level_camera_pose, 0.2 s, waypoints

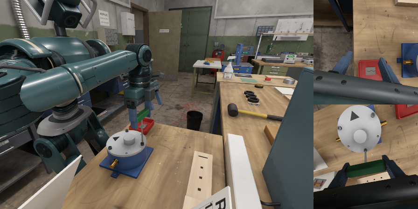R -52 249 440, 0 100 -1, 43 1 90, 79. L -3 311 697, 34 91 -23, -55 0 -84, 66. Base. Camera 443, 0 40 91, 100 0 0
R487562360500600499543501590079 L499578424534591477445500416066 B500500500

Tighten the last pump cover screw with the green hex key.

R487563360500600500469500595070 L499578424534591476444499417066
